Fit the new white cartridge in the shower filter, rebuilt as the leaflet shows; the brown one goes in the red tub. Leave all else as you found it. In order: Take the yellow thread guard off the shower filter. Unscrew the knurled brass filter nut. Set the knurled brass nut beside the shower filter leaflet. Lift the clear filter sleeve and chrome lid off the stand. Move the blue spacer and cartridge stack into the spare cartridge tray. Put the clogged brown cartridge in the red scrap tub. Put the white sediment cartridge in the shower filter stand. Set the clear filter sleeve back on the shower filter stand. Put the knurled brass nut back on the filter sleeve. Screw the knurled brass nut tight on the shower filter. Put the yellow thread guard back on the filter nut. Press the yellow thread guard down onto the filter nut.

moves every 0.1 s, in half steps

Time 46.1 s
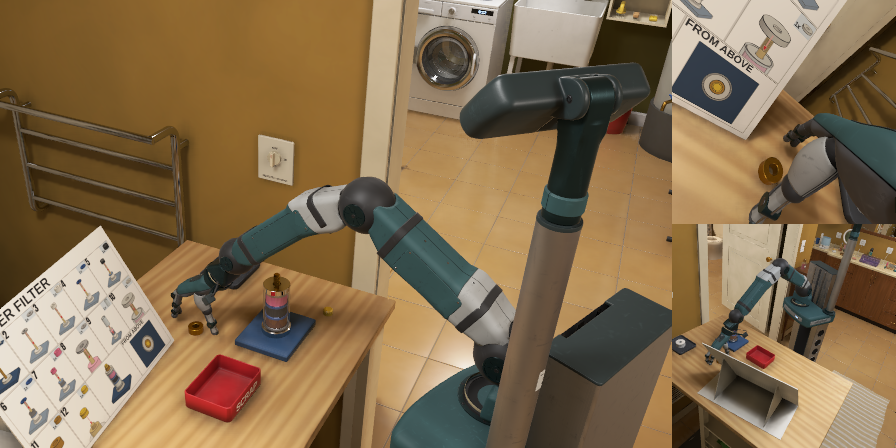C530 R430745565500600500414500551096t515491624i521603625m505604624e519641517

R520404488
R542408476
R563420467
R582436468499502497500
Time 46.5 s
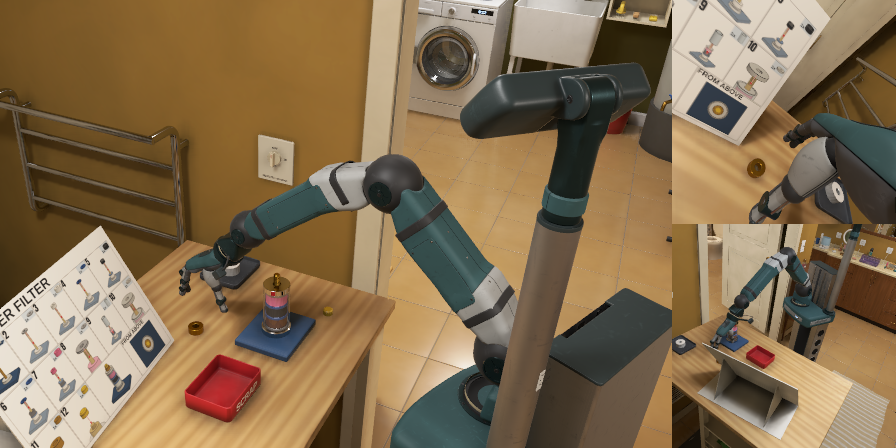C530 R439726560499600500414499551096t515492624i521603625m505603625e530626510

R593448477499506497500
R600454493498508499500
R600452508500512500500
R599454522499514497500
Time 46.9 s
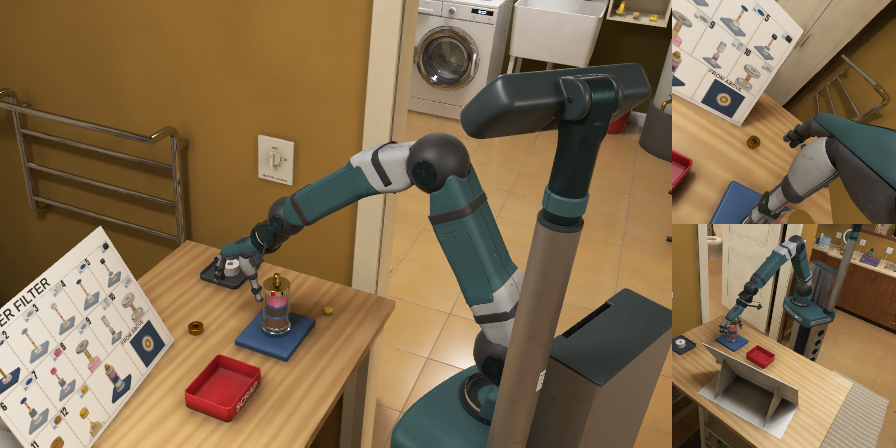C530 R459715558499600500417499556096t515492624i521603625m505603625e546613503

R593458531499516497500
R574468532499514497500
R552476527499510497500
R527488517
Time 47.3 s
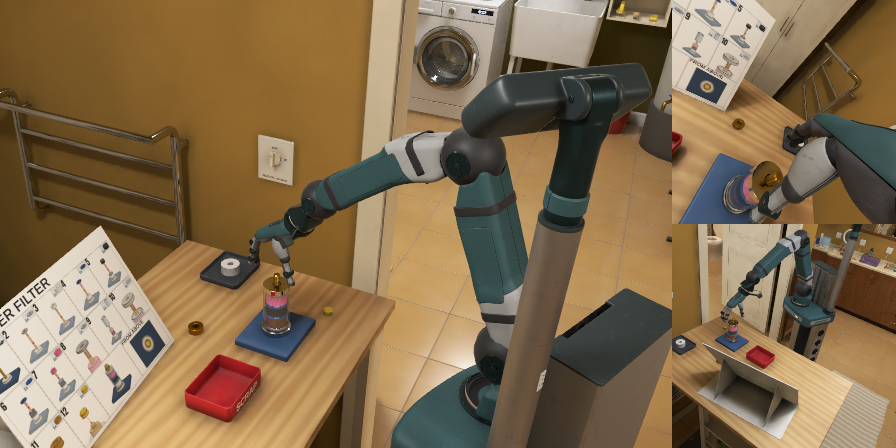C530 R474707563500600500423500564096t515492624i521603625m505603625e556608500

R512498509500502500500
hold
hold
hold
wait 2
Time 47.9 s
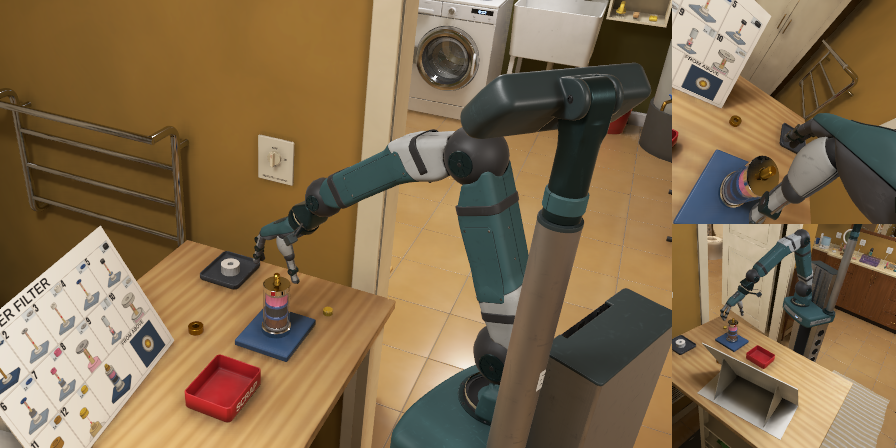C530 R476707564500600500424500565096t515492624i521603625m505603625e557608500

R501498503
hold
R500500500500500500500
hold
Rt500501500i501499500m500499500
R500510500t500512500i501487500m500488500
